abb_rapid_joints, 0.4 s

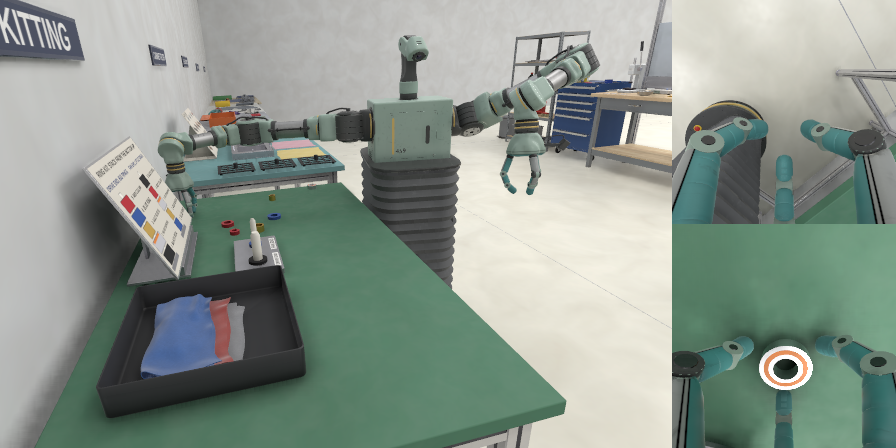R joints 95 105 -96 51 -123 106 -3, 118 -820 16, 0 0 -100, -10 99 0, 69, tips 0 -42 147, 37 21 147, -37 21 146. L joints 131 42 -127 116 -98 79 42, 468 220 140, 17 0 -99, 99 0 17, 38, tips 0 27 146, 23 -13 146, -23 -13 146. Torso joints 310. Base. Camera 1505 -348 481, -93 4 -37, 6 100 -5
T_ROB_R: MoveAbsJ [94.5,105.0,-96.5,51.4,-123.0,105.9,-3.0], vmax, fine, tool0;
T_ROB_R: g_MoveTo 69.2;
T_ROB_R: Set_thumb [0.0,-41.9,146.6];
T_ROB_R: Set_index [37.2,21.4,146.9];
T_ROB_R: Set_middle [-37.3,21.3,146.4];
T_ROB_L: MoveAbsJ [130.9,41.8,-127.2,116.4,-97.9,79.3,41.6], vmax, fine, tool0;
T_ROB_L: g_MoveTo 37.6;
T_ROB_L: Set_thumb [0.0,27.1,146.2];
T_ROB_L: Set_index [23.0,-13.1,146.4];
T_ROB_L: Set_middle [-23.4,-13.1,146.1];
Set_torso [309.9];
Set_base [0.0,0.0,0.0];

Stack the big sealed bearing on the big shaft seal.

T_ROB_R: MoveAbsJ [94.7,105.0,-96.7,51.4,-122.8,105.7,-2.9], vmax, fine, tool0;
T_ROB_R: g_MoveTo 59.2;
T_ROB_R: Set_thumb [0.0,-36.9,146.6];
T_ROB_R: Set_index [32.2,18.4,146.9];
T_ROB_R: Set_middle [-33.3,19.3,146.4];
T_ROB_L: g_MoveTo 37.5;
T_ROB_L: Set_thumb [0.0,27.7,146.0];
T_ROB_L: Set_index [22.9,-13.0,146.4];
T_ROB_L: Set_middle [-23.6,-13.1,146.1];
Set_base [0.0,0.1,0.0];
